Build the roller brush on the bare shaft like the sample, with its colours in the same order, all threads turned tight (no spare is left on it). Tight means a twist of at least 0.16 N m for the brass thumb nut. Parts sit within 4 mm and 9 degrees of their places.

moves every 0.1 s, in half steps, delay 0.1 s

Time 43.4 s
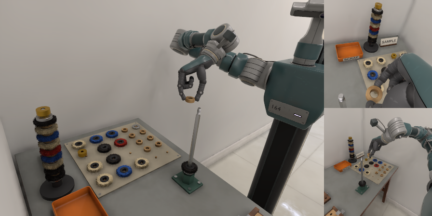C525 R528558398500591458400500501015t515525624i515566625m507544568r490541560l479541555e528531497

R531496442
R522502462
R513502483
hold
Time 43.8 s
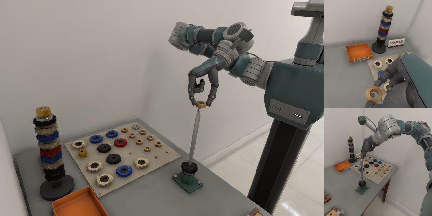C525 R533557387500591458400500501015t515525624i515566625m507544568r490541560l479541555e525524482

hold
R498500500
R492500498500498502500
R494502499
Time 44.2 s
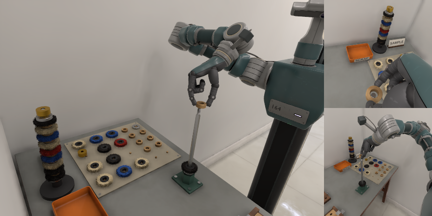C525 R533557387500591458400500501015t515525624i515566625m507544568r490541560l479541555e525524481

R500506500
R504514499
R504522499
R504526501
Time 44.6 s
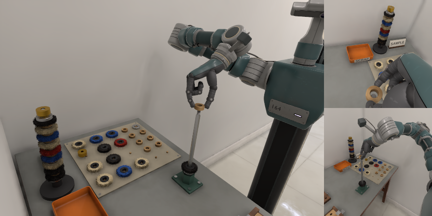C525 R532559386500591458400500500015t515525624i515566625m507544568r490541560l479541555e524525482

R504526501
R504526501
R502530499
R502542499
